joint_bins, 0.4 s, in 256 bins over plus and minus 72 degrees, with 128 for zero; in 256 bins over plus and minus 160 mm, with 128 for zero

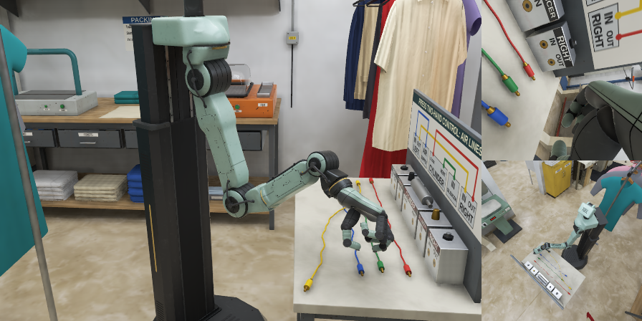R joints -5 12 118 -13 -77 -38, 661 -23 99, 31 -54 -78, 90 44 5, 14, tips 23 32 128, 23 78 130, 8 52 89, -13 49 79. Torso joints 575. Base. Camera 1097 -962 707, -64 69 -34, 74 67 -2

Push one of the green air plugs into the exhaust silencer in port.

111 122 118 110 145 132 28 128 129 129 128 131 129 128 128 129 128 128 129 128 128 128 128
